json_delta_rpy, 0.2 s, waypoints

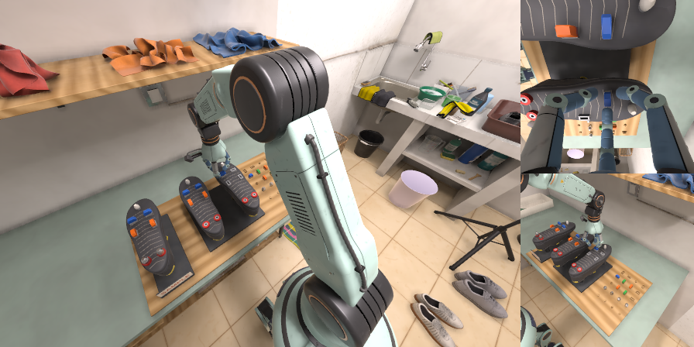R 517 11 197, 0 1 -100, 86 -51 -1, 32, tips 0 -24 147, 21 12 147, -20 12 147. Base. Camera 35 163 714, 53 -40 -75, -60 -80 0

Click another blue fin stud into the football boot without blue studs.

{"arm": {"position": {"x": -0.1, "y": 10.0, "z": -3.2}, "rotation": {"roll": -0.2, "pitch": -0.3, "yaw": -0.4}, "thumb": {"thumb_x": 0.0, "thumb_y": 0.2, "thumb_z": 0.5}, "index": {"index_x": 0.0, "index_y": 0.3, "index_z": -0.9}, "middle": {"middle_x": 0.2, "middle_y": 0.2, "middle_z": -0.7}}, "base": {"forward": 0.5, "left": 0.3, "turn_left": 0.0}}
